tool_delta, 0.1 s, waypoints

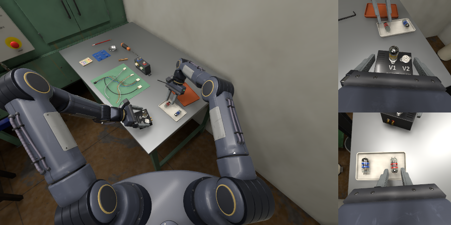R 6 704 558, -33 87 -37, -74 0 67, 34. L -142 698 437, 71 63 31, 40 0 -92, 110. Camera 736, 0 83 56, 100 0 0

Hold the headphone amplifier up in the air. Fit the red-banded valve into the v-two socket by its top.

R499499505500501500500 L498500508499500500500
